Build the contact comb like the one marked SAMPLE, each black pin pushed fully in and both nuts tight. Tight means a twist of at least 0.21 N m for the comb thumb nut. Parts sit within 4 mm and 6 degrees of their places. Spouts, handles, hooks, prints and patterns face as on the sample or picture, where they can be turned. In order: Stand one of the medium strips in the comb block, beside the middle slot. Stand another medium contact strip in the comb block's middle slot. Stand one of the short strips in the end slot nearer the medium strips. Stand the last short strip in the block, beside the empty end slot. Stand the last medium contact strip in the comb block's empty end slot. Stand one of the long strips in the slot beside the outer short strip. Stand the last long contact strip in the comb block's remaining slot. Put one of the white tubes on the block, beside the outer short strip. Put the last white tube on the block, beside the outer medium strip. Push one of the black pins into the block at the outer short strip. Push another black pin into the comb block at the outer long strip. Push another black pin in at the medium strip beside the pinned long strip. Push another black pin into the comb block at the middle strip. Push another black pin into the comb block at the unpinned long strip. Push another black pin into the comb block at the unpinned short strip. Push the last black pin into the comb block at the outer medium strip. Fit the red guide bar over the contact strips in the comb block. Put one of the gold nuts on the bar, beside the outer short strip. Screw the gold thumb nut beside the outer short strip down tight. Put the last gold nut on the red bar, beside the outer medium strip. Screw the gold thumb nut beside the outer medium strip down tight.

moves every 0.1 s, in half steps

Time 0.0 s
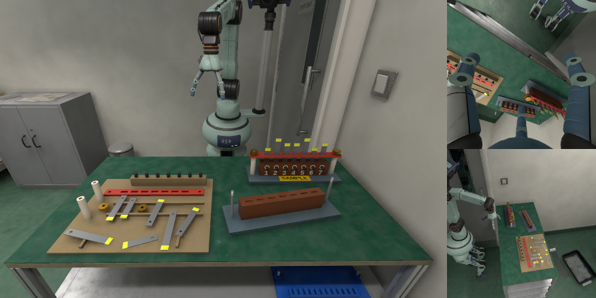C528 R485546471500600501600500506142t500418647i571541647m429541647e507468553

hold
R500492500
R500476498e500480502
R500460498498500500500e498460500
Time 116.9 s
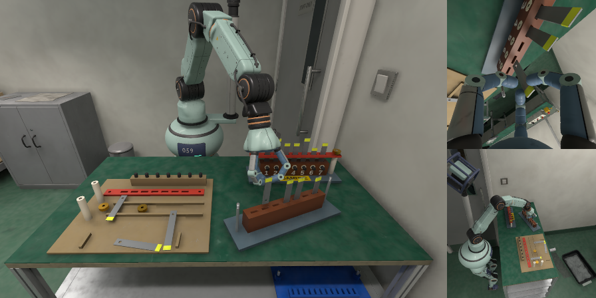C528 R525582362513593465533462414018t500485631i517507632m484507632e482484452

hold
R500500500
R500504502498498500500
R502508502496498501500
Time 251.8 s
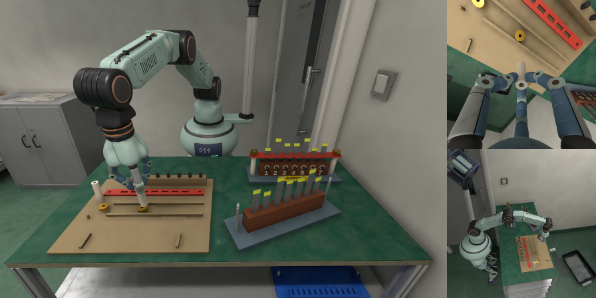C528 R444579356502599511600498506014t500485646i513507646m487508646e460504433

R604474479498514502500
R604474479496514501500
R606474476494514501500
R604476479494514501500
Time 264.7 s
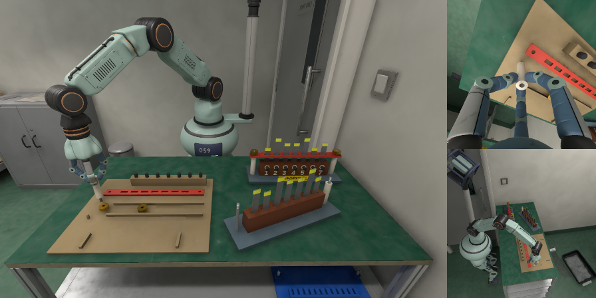C528 R394594384500600499600500505014t500485645i513507646m487507646e438494449

hold
hold
hold
R512484496502500500500
R529468491506498499500
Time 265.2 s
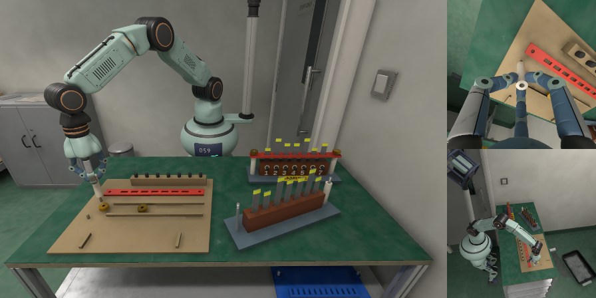C528 R395592384500600500600500505014t500485645i513507646m487507646e439493449

R556468483508494497500
R577474475509494494500
R589476473510494496500
R592474470510492496500
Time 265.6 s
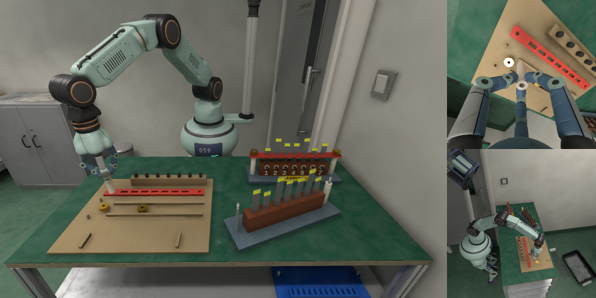C528 R407587380502600506600497509014t500485645i513507646m487507646e446492447

R596474470507490495500
R596476470507490495500
R599476471506492497500
R599478471506492499500i486491491m515494491
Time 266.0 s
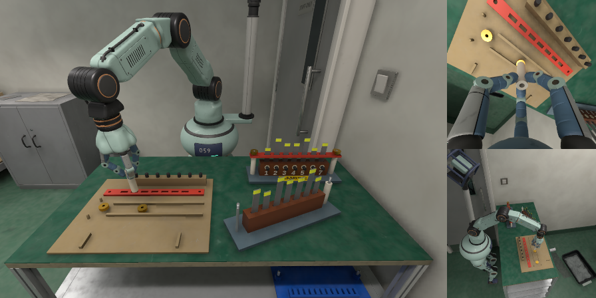C528 R431580373504599512599494516014t500485645i513507646m487507646e456491443

R599478471504490499500
R597478472502490498500
R597476472502490498500
R595476472500490500500i485492491m514493493
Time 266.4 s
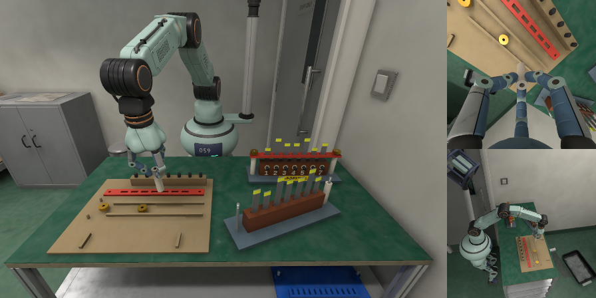C528 R450576368503599514597494522014t500485645i514507646m488507645e466492440

R595478472498492500500
R597476472496492501500
R597476472496490501500
R599478471494492499500
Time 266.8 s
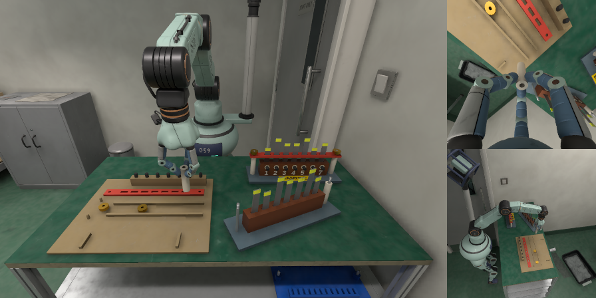C528 R474570361501599513595496530014t500485645i513507646m487507646e476493438

R599480471492492499500
R595480474490492500500
R593480476490494500500
R587482477490496500500
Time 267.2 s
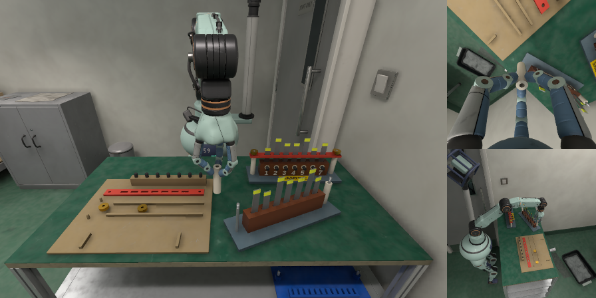C528 R495566355500600506593498536014t500485645i513507646m487507646e485496437

R566498481490498500500
R542512487492498499500
R519512495
R506504499
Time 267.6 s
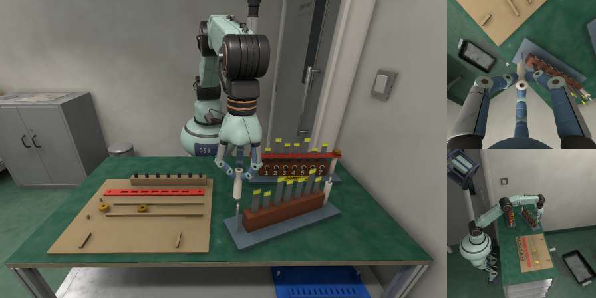C528 R505567352500600501593500537014t500485645i513507646m487507646e490497437

hold
hold
R498512500501500496500
R500522500501500494500
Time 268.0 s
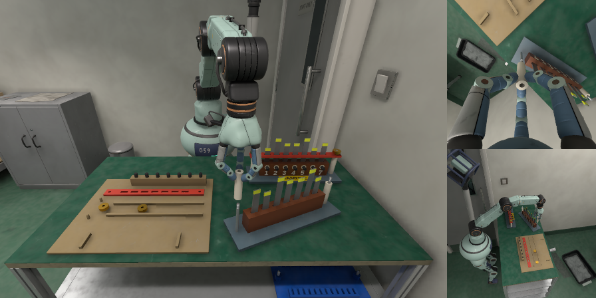C528 R505568352502600501593498537014t500485645i513507646m487507646e490497436

R500522500501500496500i485493491m514492492
R500516502
R500512502
R500510500
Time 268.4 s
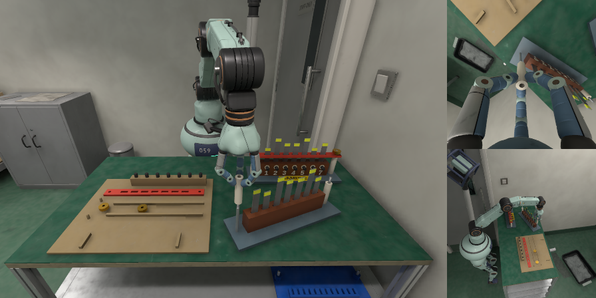C528 R506572352503600502593497537014t500485645i513507646m487507646e490498436

R500510500
R500510500
R500512500
R500514500
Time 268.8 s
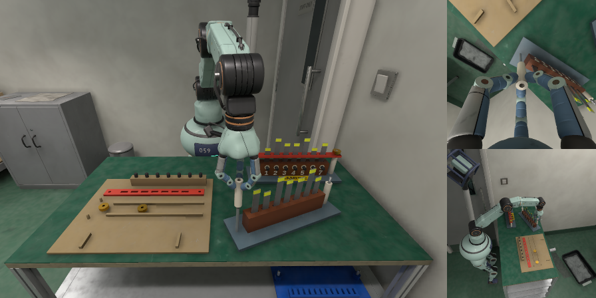C528 R506574352503600502593497537014t500485645i513507646m487507646e490498436

R500510500
hold
hold
R500510500
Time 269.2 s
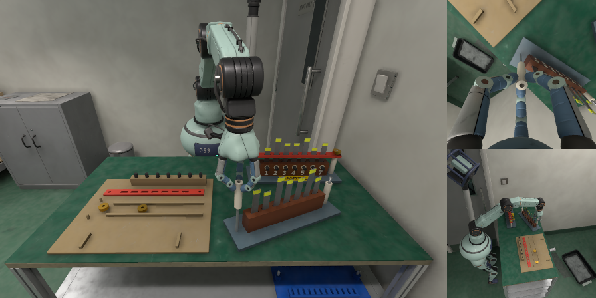C528 R506575352503600501593497537014t500485645i513507646m487507646e490499435

R500522500
R500538500
R500550500
R500558502
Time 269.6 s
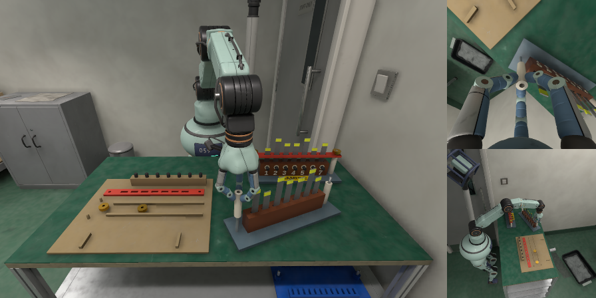C528 R506585352503600502593497537014t500485645i513507646m487507646e490501434

R500558502
R500554500i486491492m515493492
R500546500
R500532502
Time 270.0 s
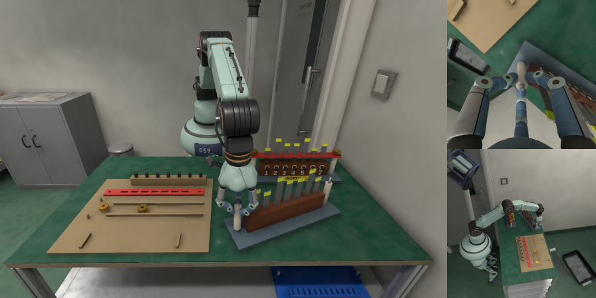C528 R506596352503600502593497537014t500485645i513507646m487507646e490504432

R500520502
R500512502
R500508500
R500504500
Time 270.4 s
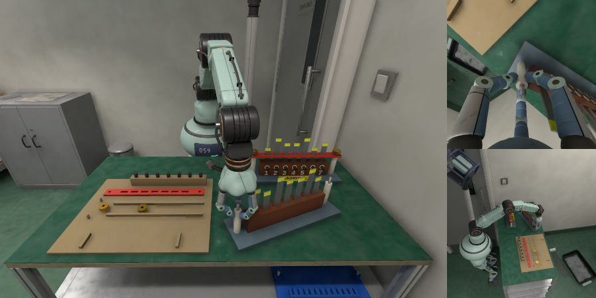C528 R506598352503600502593497537014t500485645i513507646m487507646e490506431

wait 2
Rt500508496i489494494m511495494
Rt500503499i496498498m504498498
Rt500499500i501500500m499500500
Rt500497500i503501500m497502500
Rt500495500i504502500m496502500
Rt500493500i506504500m493504500
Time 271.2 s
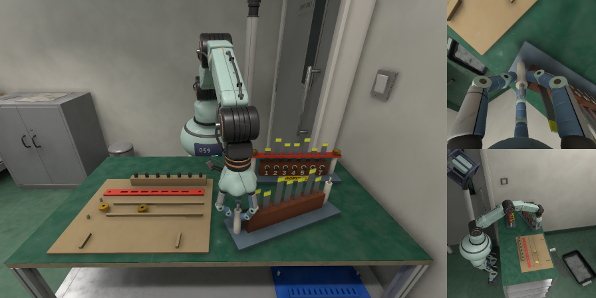C528 R506598352503600502593497537020t500482646i516508646m484508646e490506431

Rt500495501m495504501
Rt500497501
R500498500m499501500
R500488500
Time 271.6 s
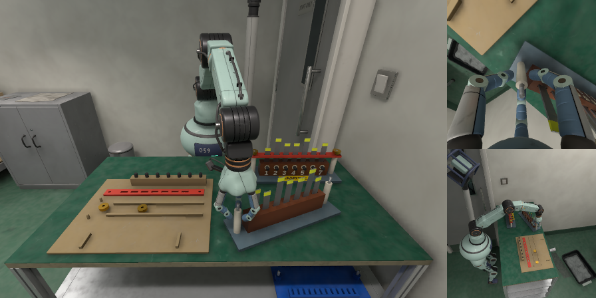C528 R506598352503600502593497537031t500477646i521512646m480512647e490506431

R498476500
R494456501496506499500
R488440502491512497500
R483434505485518494500
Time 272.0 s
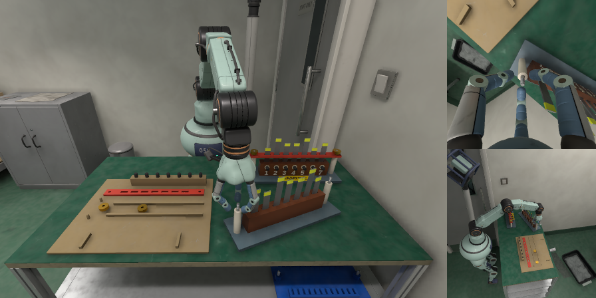C528 R504589352504600498594497533031t500476647i521512646m480512646e489500435

R477440510480522491500
R474448516478526489500
R473460521478526488500
R474472525478526488500
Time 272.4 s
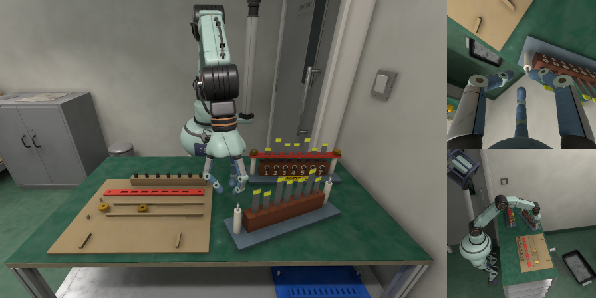C528 R499578355510598480599493516031t500476647i521512646m479512646e484484447

R472484529480526489500t500504500i496498500m503498500
R471498535480528487500t500504499i496498499m504498499
R470512539482528487500t500503500i497498500m503499500
R471524545482528489500t500504498i496498498m505497498
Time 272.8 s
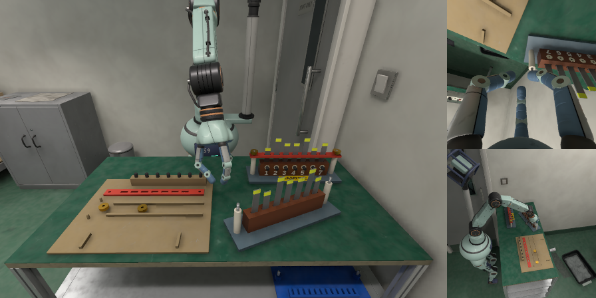C528 R493577362513592463599485497024t500480646i518510646m482510646e480474458

R472532549482530489500t500499500i501501500m499500500
R474530549483530493500t500503499i496498499m504497499
R476524549483530495500t500506498i492496497m508496497
R480518548483530497500t500508497i490494495m510494495
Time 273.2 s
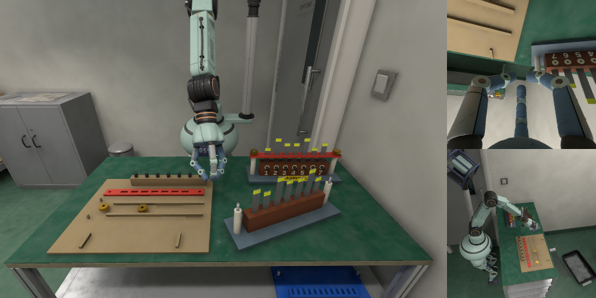C528 R488583371510586450595477480020t500482645i516509645m485508645e479469466

R480514548484532499500t500497502i503502502m497502502
R479512546486534502500
R477514544488536504500m492505504
R481514542489534506500
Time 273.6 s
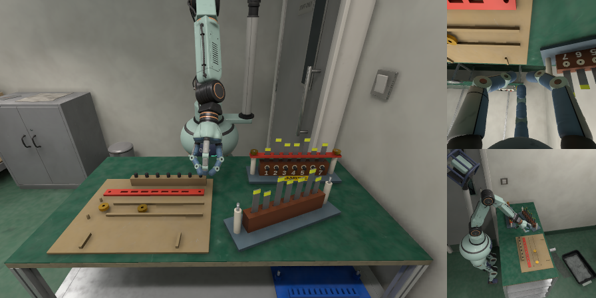C528 R483586382494579439586473457021t500481647i516509646m484509646e481467471

R488512538489534506500t500499500
R492510536488534504500
R492512536488534504500
R494510536489534506500
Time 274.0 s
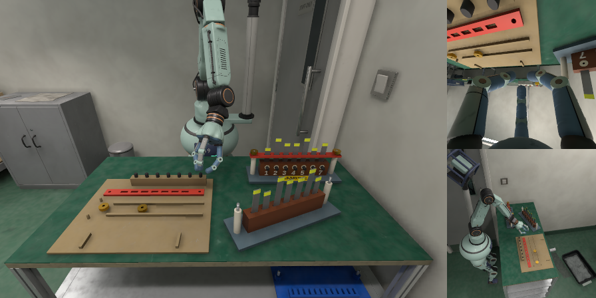C528 R480588389478573436575471441024t500480647i517510647m483510647e485467471

R494510536489536508500
R494512536491534508500
R493512534491534506500
R495510529488534504500
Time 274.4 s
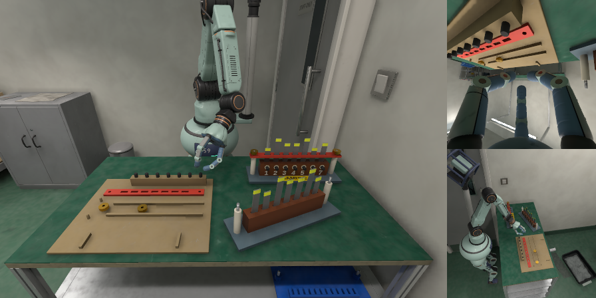C528 R478590398456566440557469424024t500480647i517510647m483510647e492470467

R494510527489534506500
R494508525489534506500
R494506523488534504500
R494508523489532506500
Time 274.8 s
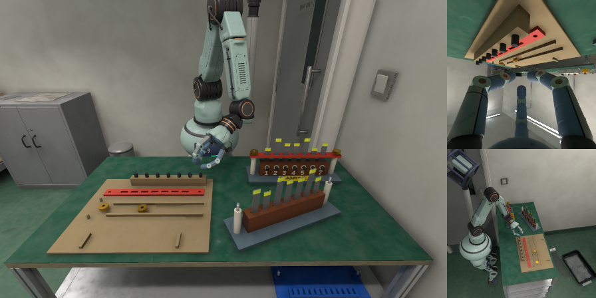C528 R476592403440560447539464415024t500480647i517510647m483510647e498474463

R496512523489530506500
R497522519491524506500
R498530514494518503500
R499522508
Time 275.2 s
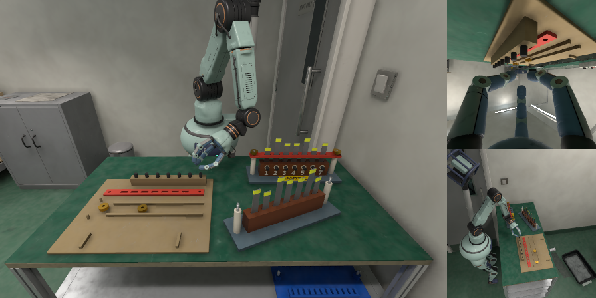C528 R475596408428554457521458412024t500480647i517510647m483510647e505480457

R500506502498502500500
hold
hold
R508514497
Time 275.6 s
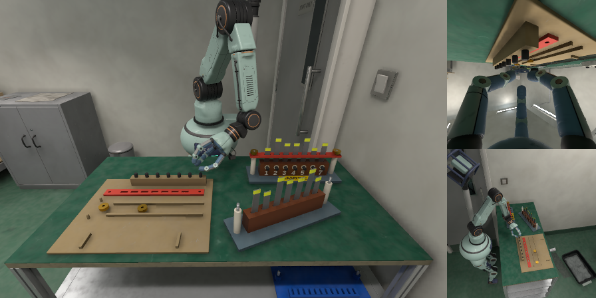C528 R475597408427553457521457412024t500480647i517510647m483510647e505481456

R513530494500500502500
R512534496
R504530499
R500522500
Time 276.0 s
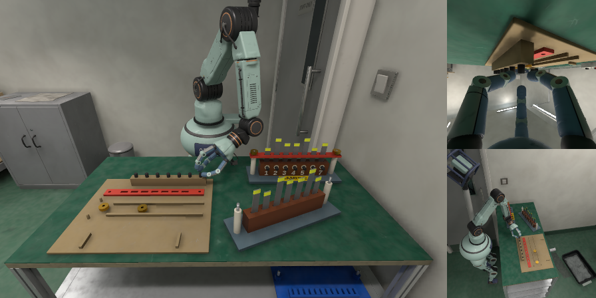C528 R477604408426553457521458412024t500480647i517510647m483510647e509487452

R498514500
R500506500
R500504500
Rt500505500i496497500m504497500
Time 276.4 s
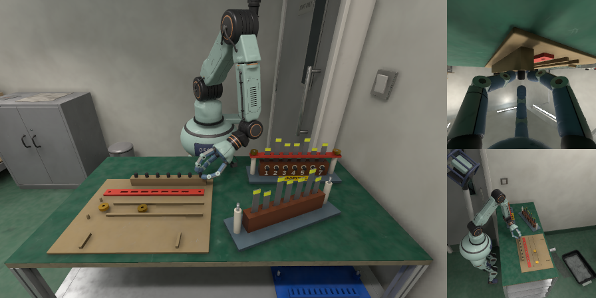C528 R477606408427553457521458412024t500480647i517510647m483510647e510489450

hold
Rt500505500i496497500m505497500
Rt500502499i498499499m503499499
Rt500505498i494496497m506497497
